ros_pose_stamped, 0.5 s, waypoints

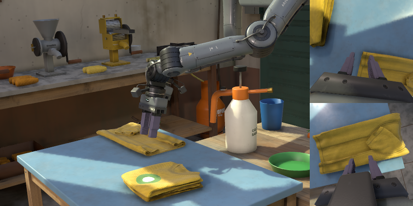R 508 -93 865, 45 4 -89, 10 -99 0, 41. L 611 115 868, 26 5 -96, 18 -98 0, 40. Base. Camera 1169 1479 1337, -38 -89 -24, -91 41 -6
right_pose: {position: {x: 0.5084, y: -0.0930, z: 0.8653}, orientation: {x: -0.971, y: -0.051, z: -0.232, w: 0.010}}
right_gripper: {position: 0.0407}
left_pose: {position: {x: 0.6110, y: 0.1149, z: 0.8680}, orientation: {x: -0.987, y: -0.091, z: -0.133, w: 0.015}}
left_gripper: {position: 0.0395}
base: {forward: 0.0000, left: 0.0000, turn_left: 0.000}

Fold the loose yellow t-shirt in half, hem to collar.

right_pose: {position: {x: 0.5081, y: -0.0933, z: 0.8652}, orientation: {x: -0.971, y: -0.051, z: -0.232, w: 0.010}}
left_pose: {position: {x: 0.5915, y: 0.1906, z: 0.8670}, orientation: {x: -0.982, y: -0.136, z: -0.129, w: 0.022}}
base: {forward: 0.0031, left: -0.0222, turn_left: -0.085}
